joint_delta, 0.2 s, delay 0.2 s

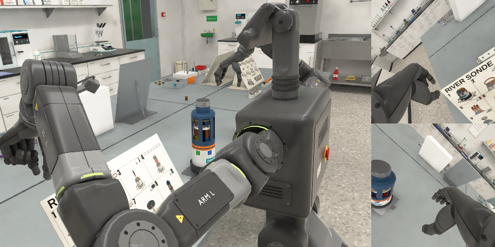R joints 146 93 -103 111 94 -91 14, 362 -447 331, 0 1 -100, 99 11 0, 75, tips 15 2 124, 21 92 126, 4 92 126, -13 92 121, -27 92 108. L joints 141 89 -100 111 90 -90 22, 381 439 333, 0 0 -100, -100 0 0, 9, tips 15 -30 124, 15 -65 125, 6 -43 74, -10 -40 66, -22 -39 60. Torso joints 261. Base. Camera -161 747 626, 50 -80 -34, -85 -52 -3

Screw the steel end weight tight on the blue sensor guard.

done
